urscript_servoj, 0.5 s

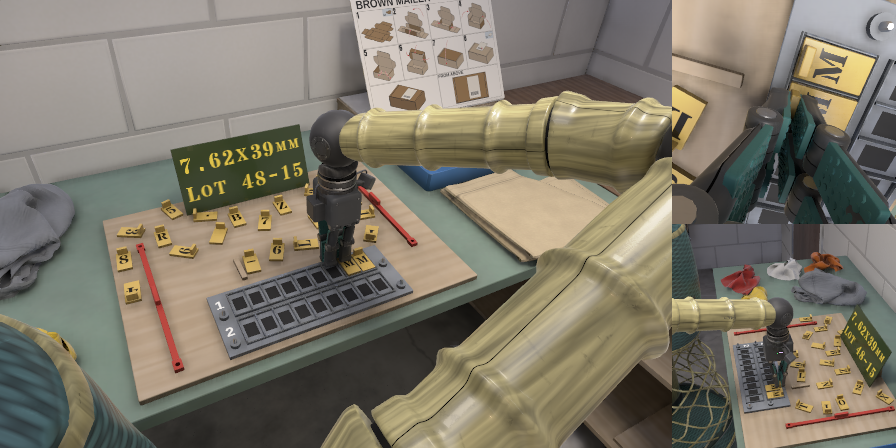R joints 123 43 55 117 -73 -71 -65, 652 -168 47, 0 -1 -100, -79 -62 0, 5. Torso joints 498. Base. Camera -9 -295 632, 78 15 -61, 21 -98 2
servoj([2.1550, 0.7571, 0.9565, 2.0383, -1.2706, -1.2362, -1.1343])
rq_move(244)
set_torso([0.498])
set_base([0.000, 0.000, 0.0000])

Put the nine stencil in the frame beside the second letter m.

servoj([2.1560, 0.7563, 0.9571, 2.0373, -1.2685, -1.2367, -1.1351])
rq_move(219)
set_base([0.000, 0.000, 0.0004])
